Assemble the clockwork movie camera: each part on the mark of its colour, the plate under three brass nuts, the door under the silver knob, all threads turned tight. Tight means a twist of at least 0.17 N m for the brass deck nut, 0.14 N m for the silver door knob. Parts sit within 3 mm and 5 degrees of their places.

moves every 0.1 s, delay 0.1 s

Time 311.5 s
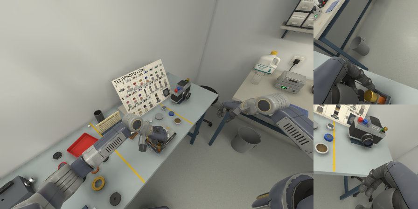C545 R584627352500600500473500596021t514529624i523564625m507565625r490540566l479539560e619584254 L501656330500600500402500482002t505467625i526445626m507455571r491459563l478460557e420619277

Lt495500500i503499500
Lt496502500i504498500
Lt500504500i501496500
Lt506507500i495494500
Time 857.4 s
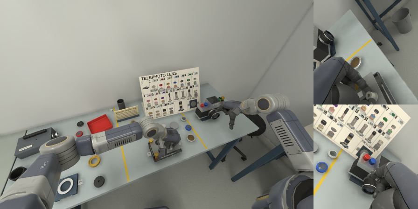C545 R584628352500600499473500596070t515487623i515602625m506543574r490540566l479539560e610601256 L517658329500600500405500469003t515468625i516444626m506455563r489458556l478458551e419601294

L499502499
L499501499
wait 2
Lt501493498i501506498
Lt500499500i500501500
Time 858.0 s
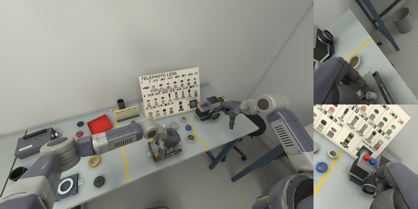C545 R584628352500600500473500596070t515487623i515602625m506543574r490540566l479539560e610601256 L517659329500600500405500468003t515468625i516444626m506455563r489458556l478458551e419602294

Lt500501500i500499500
Lt500503500i500498500
Lt500504500i500497500
Lt500506499i499491499m500500502r500501501l500501501
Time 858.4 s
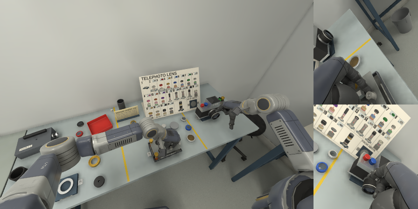C545 R584628352500600499473500596070t515487623i515602625m506543574r490540566l479539560e610601256 L517659329500600500405500468006t515470625i516443626m506455563r489458556l478458551e419602294

Lt500506500i499486499m500502504r501503503
Lt500503500i499485499m500501507r500502506l500501504
Li499489499m500500504r500501505l501502506
Lt500499500i500498500m500500506
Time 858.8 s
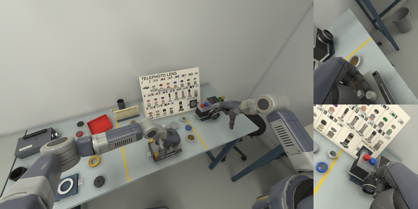C545 R584628352500600499473500596070t515487623i515602625m506543574r490540566l479539560e610601256 L517659329500600500405500468018t515476625i515429625m506457568r490460560l478459553e420602294

Li500504501m500500505r500500502l501500503
Lr500500502l500500502
L499495498r500500502
L499489498r500500502e499493505
